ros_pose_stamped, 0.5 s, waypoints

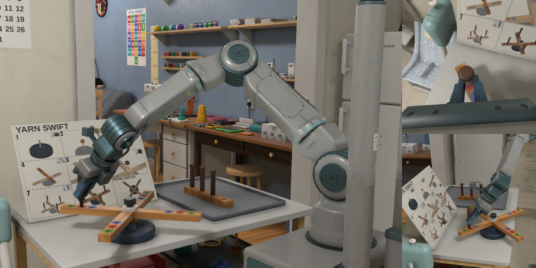R 598 399 953, 60 18 -78, 28 -96 0, 15. Camera -580 978 1310, 75 -64 -15, -64 -76 1
pose: {position: {x: 0.5981, y: 0.3989, z: 0.9527}, orientation: {x: -0.935, y: -0.136, z: -0.326, w: 0.047}}
gripper: {position: 0.0147}

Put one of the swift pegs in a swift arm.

pose: {position: {x: 0.5980, y: 0.3990, z: 0.9407}, orientation: {x: -0.935, y: -0.134, z: -0.326, w: 0.047}}
gripper: {position: 0.0000}
